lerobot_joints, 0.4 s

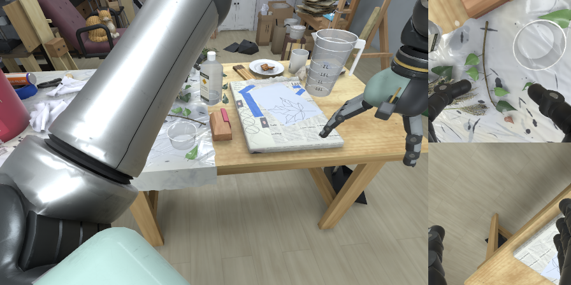R joints 133 -4 -122 73 -71 51 73, 559 26 287, 0 0 -100, 0 100 0, 126, tips 0 -75 145, 23 74 147, 0 74 147, -23 74 147. L joints 117 6 106 73 75 24 -152, 571 571 203, 15 5 -99, -94 -30 -16, 63, tips 0 41 139, 23 -102 129, 0 -39 141, -23 -102 129. Torso joints 665. Camera 119 54 595, 56 46 -69, 63 -77 0
{"right_j1.pos": 133.4, "right_j2.pos": -4.0, "right_j3.pos": -121.8, "right_j4.pos": 72.8, "right_j5.pos": -71.1, "right_j6.pos": 51.1, "right_j7.pos": 72.9, "right_grip.pos": 100, "right_thumb_x.pos": 0.0, "right_thumb_y.pos": -75.3, "right_thumb_z.pos": 145.1, "right_index_x.pos": 23.0, "right_index_y.pos": 73.6, "right_index_z.pos": 146.7, "right_middle_x.pos": 0.0, "right_middle_y.pos": 73.6, "right_middle_z.pos": 146.7, "right_ring_x.pos": -23.0, "right_ring_y.pos": 73.6, "right_ring_z.pos": 146.7, "left_j1.pos": 117.1, "left_j2.pos": 5.9, "left_j3.pos": 106.5, "left_j4.pos": 72.6, "left_j5.pos": 74.7, "left_j6.pos": 23.5, "left_j7.pos": -152.1, "left_grip.pos": 50, "left_thumb_x.pos": 0.0, "left_thumb_y.pos": 41.3, "left_thumb_z.pos": 139.1, "left_index_x.pos": 23.0, "left_index_y.pos": -102.0, "left_index_z.pos": 129.4, "left_middle_x.pos": 0.0, "left_middle_y.pos": -39.5, "left_middle_z.pos": 140.8, "left_ring_x.pos": -23.0, "left_ring_y.pos": -102.1, "left_ring_z.pos": 129.4, "t1.pos": 665.3}

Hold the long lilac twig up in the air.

{"right_j1.pos": 133.3, "right_j2.pos": -4.1, "right_j3.pos": -121.9, "right_j4.pos": 72.7, "right_j5.pos": -71.1, "right_j6.pos": 51.2, "right_j7.pos": 72.8, "right_grip.pos": 100, "right_thumb_x.pos": 0.0, "right_thumb_y.pos": -75.3, "right_thumb_z.pos": 145.1, "right_index_x.pos": 23.0, "right_index_y.pos": 73.6, "right_index_z.pos": 146.8, "right_middle_x.pos": 0.0, "right_middle_y.pos": 73.6, "right_middle_z.pos": 146.8, "right_ring_x.pos": -23.0, "right_ring_y.pos": 73.6, "right_ring_z.pos": 146.8, "left_j1.pos": 115.8, "left_j2.pos": 6.7, "left_j3.pos": 107.3, "left_j4.pos": 71.1, "left_j5.pos": 74.0, "left_j6.pos": 23.0, "left_j7.pos": -151.4, "left_grip.pos": 43, "left_thumb_x.pos": 0.0, "left_thumb_y.pos": 35.3, "left_thumb_z.pos": 131.1, "left_index_x.pos": 23.0, "left_index_y.pos": -102.2, "left_index_z.pos": 129.2, "left_middle_x.pos": 0.0, "left_middle_y.pos": -34.5, "left_middle_z.pos": 132.8, "left_ring_x.pos": -23.0, "left_ring_y.pos": -102.3, "left_ring_z.pos": 129.2, "t1.pos": 665.3}
